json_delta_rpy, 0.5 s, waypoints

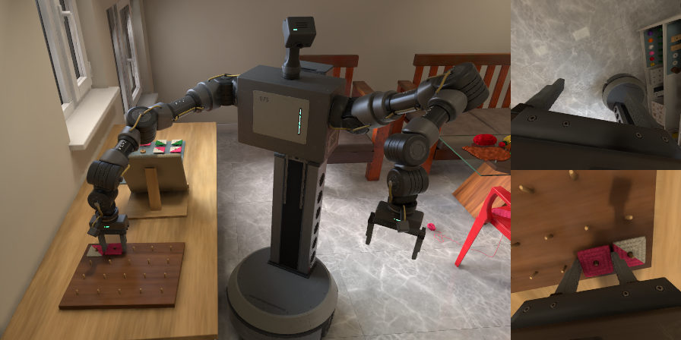R 660 -348 41, 0 0 -100, 50 -87 0, 55. L 447 482 230, 0 0 -100, 0 -100 0, 110. Base. Camera 1340 531 947, -76 -40 -51, -47 88 1

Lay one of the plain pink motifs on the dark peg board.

{"right": {"position": {"x": -0.7, "y": -0.3, "z": -3.1}, "grip": 0.63}, "left": {"position": {"x": -0.4, "y": -0.2, "z": -1.1}}, "base": {"forward": -0.2, "left": 0.0, "turn_left": 0.0}}
